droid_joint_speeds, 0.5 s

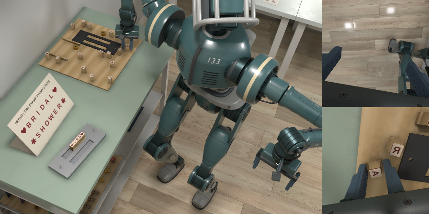R joints 29 129 -124 125 -136 2 -12, -42 -496 39, 1 0 -100, 61 -79 1, 28. L joints -38 84 65 120 100 -115 27, 296 433 302, 0 0 -100, 0 -100 0, 110. Torso joints 380. Base. Camera 1044 499 1456, -50 -35 -79, -63 78 5

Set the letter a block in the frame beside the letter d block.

[-0.10, 0.04, 0.06, 0.03, 0.02, -0.05, 0.00, 1.00, 0.00, 0.00, 0.00, 0.00, 0.00, 0.00, 0.00, 0.00, 0.000, 0.000, 0.000, 0.000]
